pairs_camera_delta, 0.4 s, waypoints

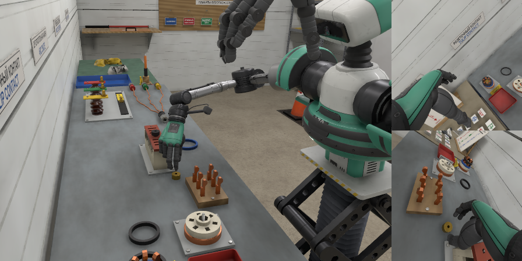R -67 109 1114, -3 93 38, -22 36 -91, 46, tips 16 16 124, 24 77 125, 6 77 125, -10 40 66, -21 39 60. L 98 -104 423, -2 92 39, 99 -3 12, 96, tips 15 12 123, 21 -106 124, 4 -106 125, -13 -107 122, -28 -104 102. Base. Camera 591, 2 -92 -39

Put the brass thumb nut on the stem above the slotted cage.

R: position x=+0 y=+32 z=+10 rotation rx=+0.5 ry=+0.1 rz=-0.2 grip=-1 thumb thumb_x=+0 thumb_y=+0 thumb_z=+0 index index_x=+0 index_y=+0 index_z=+0 middle middle_x=+0 middle_y=-1 middle_z=+0 ring ring_x=+0 ring_y=+0 ring_z=-1 little little_x=+0 little_y=+0 little_z=+0 | L: position x=+0 y=+0 z=+0 | base forward=+0 left=+0 turn_left=+0.0
